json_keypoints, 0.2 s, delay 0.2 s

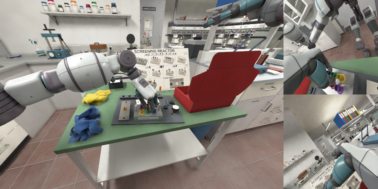R 651 -363 452, 78 57 -26, 62 -75 24, 119, tips 21 -14 152, 30 130 154, 6 130 155. L 632 -123 79, 8 -18 -98, 81 59 -4, 9, tips 21 -37 153, 23 -79 155, 8 -54 92. Camera 265 -17 404, 83 -16 -54, -19 -98 0
{"right": {"points": [556.9, -430.8, 483.5, 607.2, -310.7, 435.8, 693.8, -414.3, 468.7], "thumb": [21.3, -13.6, 151.9], "index": [29.9, 129.6, 153.6], "middle": [5.7, 130.3, 154.5]}, "left": {"points": [622.3, -101.6, 197.1, 643.3, -114.7, 78.8, 620.3, -131.5, 80.0], "thumb": [21.2, -37.1, 153.1], "index": [23.2, -78.8, 155.3], "middle": [8.3, -53.5, 91.7]}}

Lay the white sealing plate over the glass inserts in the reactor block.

{"right": {"points": [556.5, -430.9, 483.6, 606.8, -310.8, 435.9, 693.4, -414.4, 468.8]}, "left": {"points": [622.0, -101.7, 212.3, 643.0, -114.7, 94.0, 620.0, -131.5, 95.2], "thumb": [21.5, -37.2, 153.1], "index": [23.5, -77.8, 155.3], "middle": [8.8, -54.5, 93.0]}}
